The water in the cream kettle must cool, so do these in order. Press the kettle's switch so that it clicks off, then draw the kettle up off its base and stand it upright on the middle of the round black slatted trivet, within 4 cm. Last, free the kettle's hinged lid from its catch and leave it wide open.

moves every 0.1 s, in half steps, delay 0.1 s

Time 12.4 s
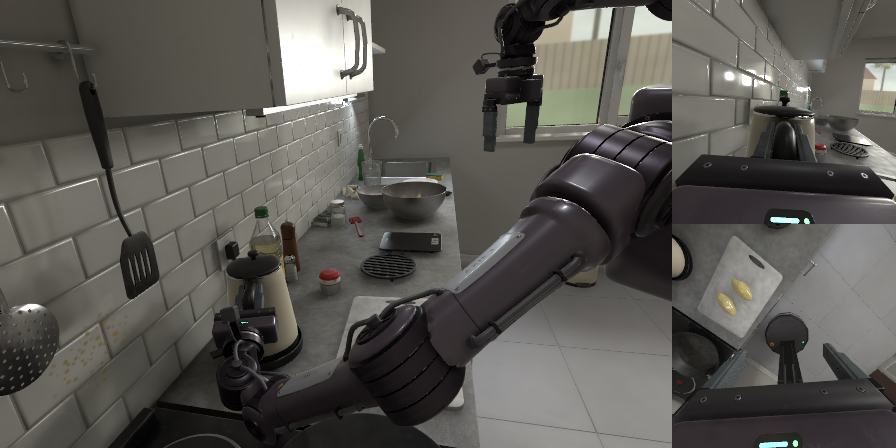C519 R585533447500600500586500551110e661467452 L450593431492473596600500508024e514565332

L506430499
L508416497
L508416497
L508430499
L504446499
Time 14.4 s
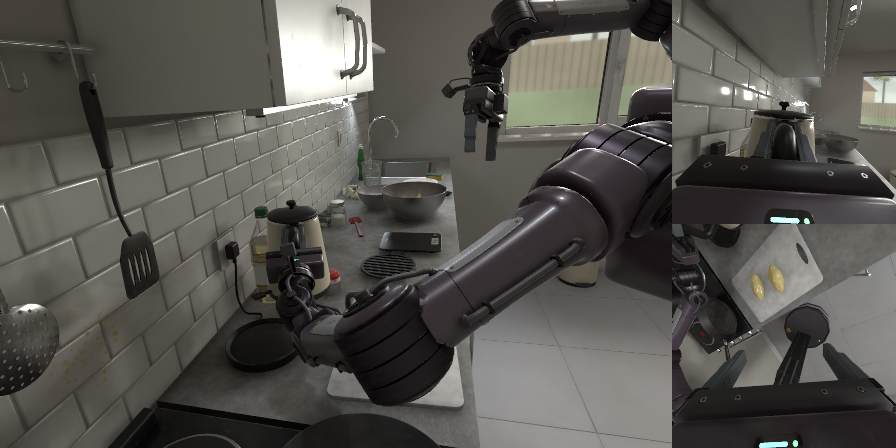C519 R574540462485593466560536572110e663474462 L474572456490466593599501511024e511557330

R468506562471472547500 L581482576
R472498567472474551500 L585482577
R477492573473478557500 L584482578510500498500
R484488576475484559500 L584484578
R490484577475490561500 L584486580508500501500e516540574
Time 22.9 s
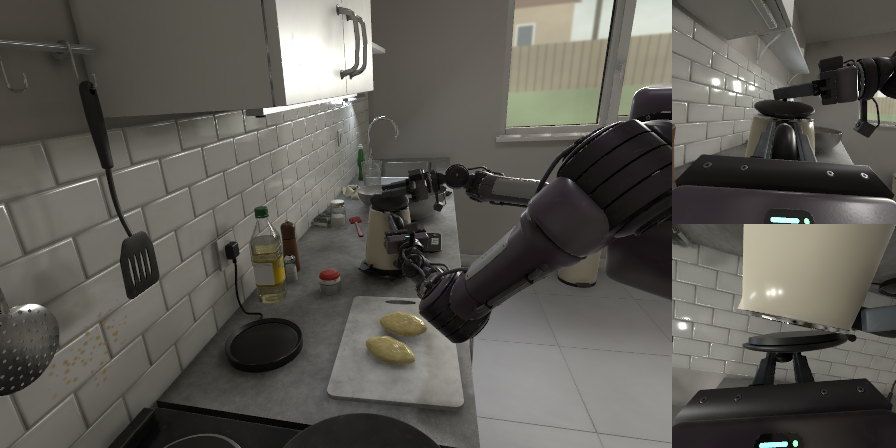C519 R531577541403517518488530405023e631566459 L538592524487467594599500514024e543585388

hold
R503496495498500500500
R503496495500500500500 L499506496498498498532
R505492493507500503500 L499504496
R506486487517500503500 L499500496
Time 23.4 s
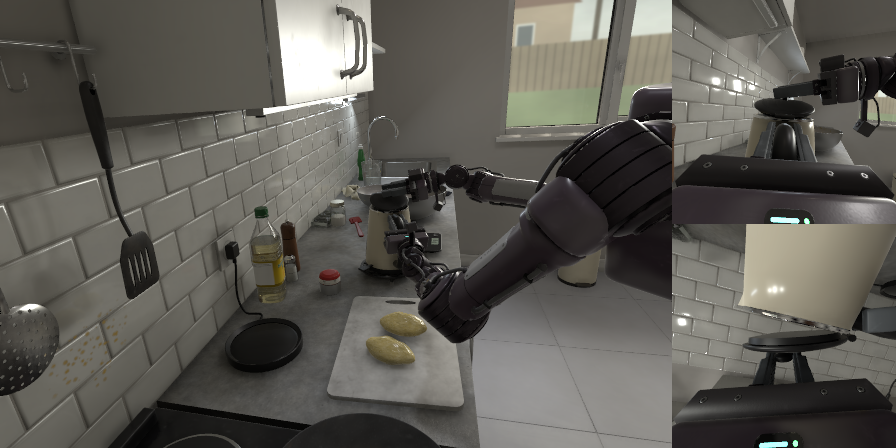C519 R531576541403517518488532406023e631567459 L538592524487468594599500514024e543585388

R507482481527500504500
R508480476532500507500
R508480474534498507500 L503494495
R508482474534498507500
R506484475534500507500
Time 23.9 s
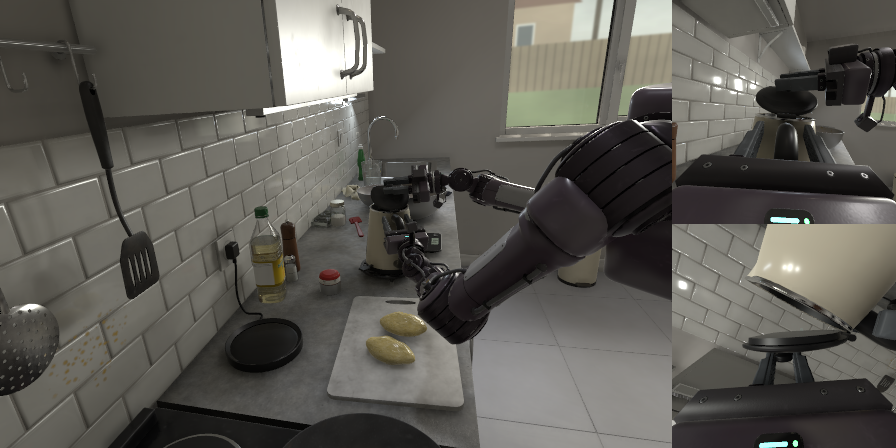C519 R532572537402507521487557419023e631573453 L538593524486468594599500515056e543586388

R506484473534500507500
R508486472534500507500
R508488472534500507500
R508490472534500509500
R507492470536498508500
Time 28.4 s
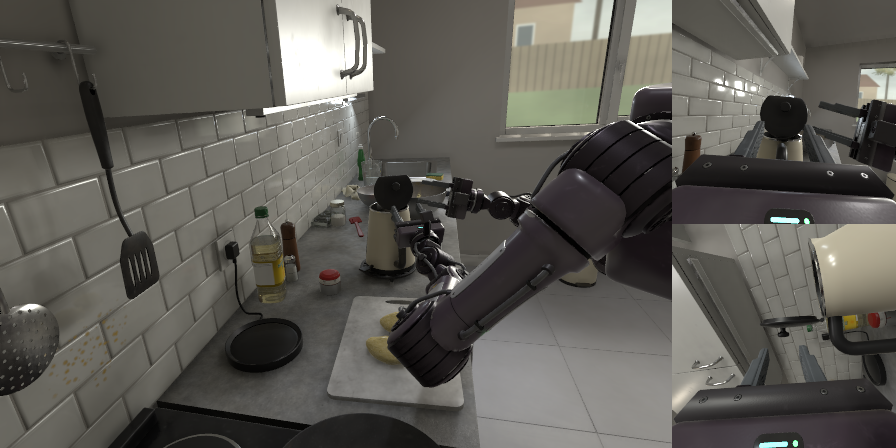C519 R555572518403479515477596484043e646592438 L541577498486468594599500515056e527584364

hold
hold
R502498498
hold
hold
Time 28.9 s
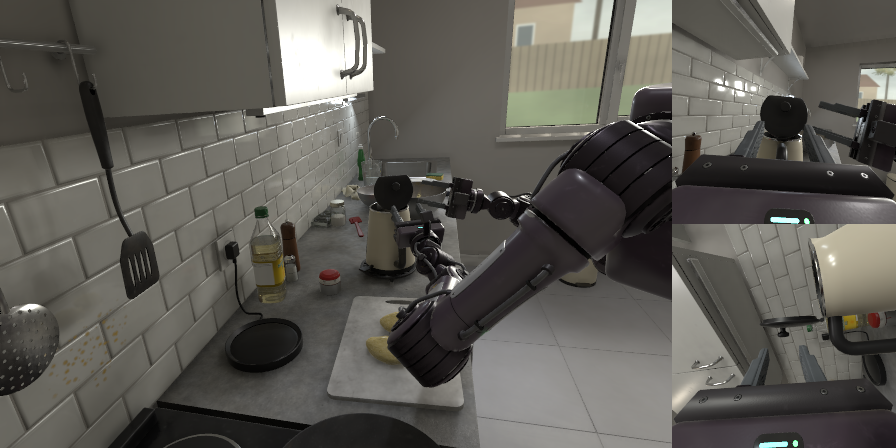C519 R555572518403479515477596484043e646592438 L541577498486468594599500515056e527584364

done
